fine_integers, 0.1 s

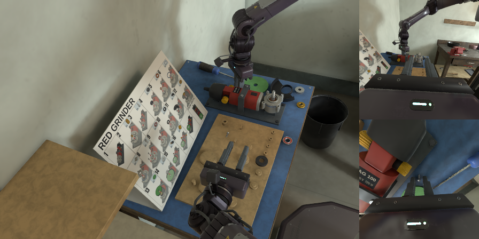R 546 -273 14, 3 4 -100, 71 -71 0, 19. L 411 149 213, 0 -100 0, -100 0 0, 30. Base. Camera 268 613 898, 36 -55 -75, -90 -43 -12
54644,-27308,1382,-28825,-11960,-673,1866,41078,14860,21259,12067,-12088,12077,2987,0,0,0

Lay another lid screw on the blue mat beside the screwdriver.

54689,-27388,2003,-28826,-11955,-681,1866,41081,14860,21258,12068,-12098,12082,2986,2,-6,-1
